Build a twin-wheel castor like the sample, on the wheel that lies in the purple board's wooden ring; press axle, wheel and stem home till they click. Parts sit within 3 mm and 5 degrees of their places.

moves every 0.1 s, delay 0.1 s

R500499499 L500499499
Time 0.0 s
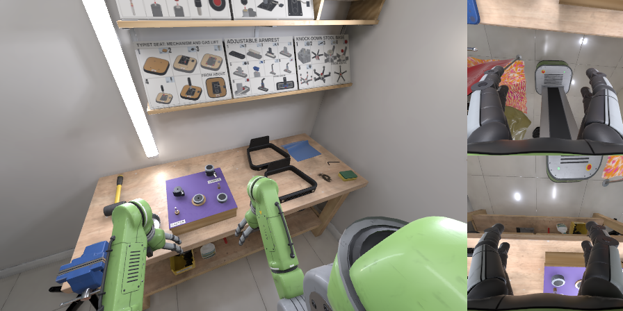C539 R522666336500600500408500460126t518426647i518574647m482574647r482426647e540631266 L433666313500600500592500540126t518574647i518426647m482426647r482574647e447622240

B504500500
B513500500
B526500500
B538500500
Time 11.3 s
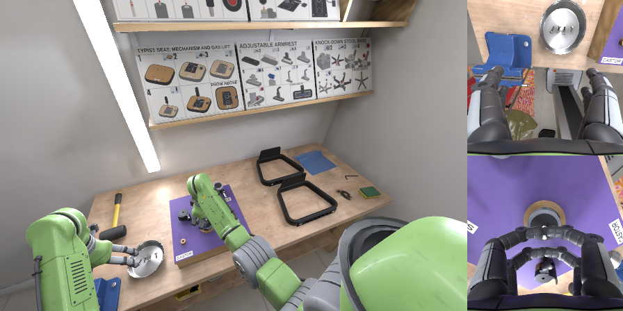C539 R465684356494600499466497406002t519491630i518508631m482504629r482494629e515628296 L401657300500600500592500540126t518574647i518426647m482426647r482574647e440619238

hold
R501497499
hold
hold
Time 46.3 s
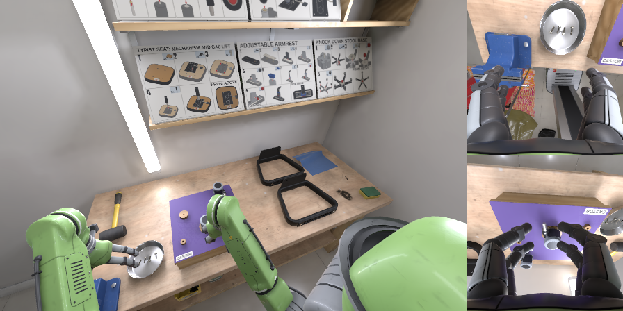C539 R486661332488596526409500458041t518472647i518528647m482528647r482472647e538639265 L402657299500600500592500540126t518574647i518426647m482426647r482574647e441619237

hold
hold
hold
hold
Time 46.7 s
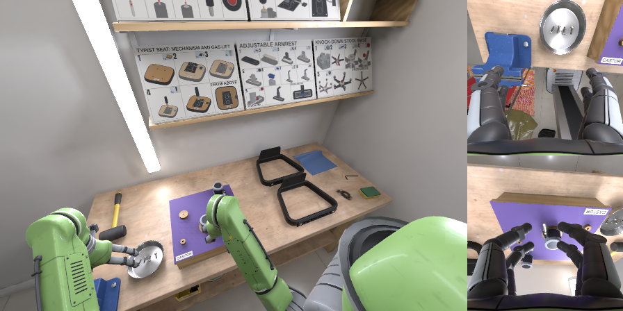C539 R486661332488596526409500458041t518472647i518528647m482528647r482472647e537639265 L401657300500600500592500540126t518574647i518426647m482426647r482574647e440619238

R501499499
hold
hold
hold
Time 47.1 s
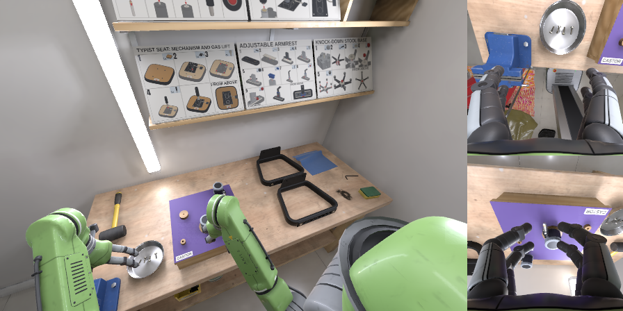C539 R486661332488596526409500458041t518472647i518528647m482528647r482472647e537639265 L401657300500600500592500540126t518574647i518426647m482426647r482574647e440619238

hold
hold
hold
hold
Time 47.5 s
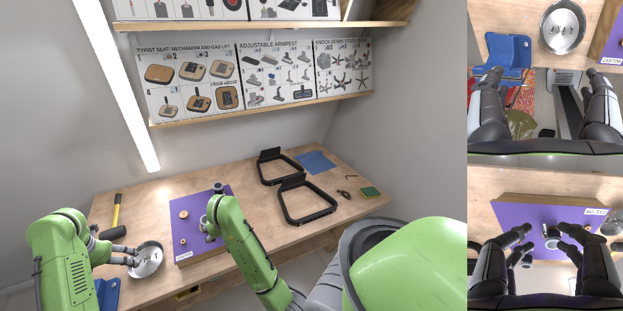C539 R486661332488596526409500458041t518472647i518528647m482528647r482472647e537639265 L401657300500600500592500540126t518574647i518426647m482426647r482574647e440619238

done
